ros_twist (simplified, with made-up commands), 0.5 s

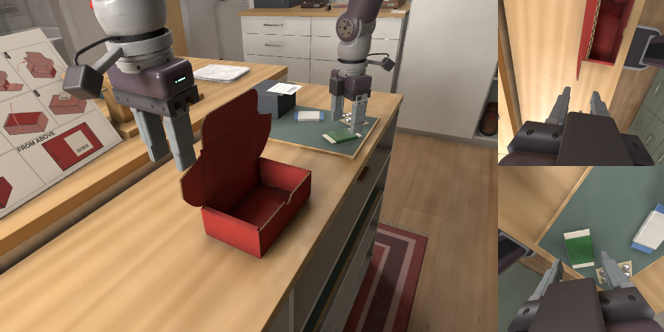R 411 -332 53, 0 0 -100, 78 -62 0, 72. L 502 157 199, 1 -5 -100, -100 4 -1, 40. Base. Camera 206 411 407, 48 -70 -53, -85 -52 -7

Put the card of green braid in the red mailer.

right_twist: {linear: {x: 0.001, y: 0.000, z: -0.047}, angular: {x: 0.00, y: 0.00, z: 0.00}}
right_gripper: {position: 0.072}
left_twist: {linear: {x: 0.000, y: 0.000, z: 0.000}, angular: {x: 0.00, y: 0.00, z: 0.00}}
left_gripper: {position: 0.040}
cmd_vel: {linear: {x: 0.000, y: 0.000}, angular: {z: 0.000}}
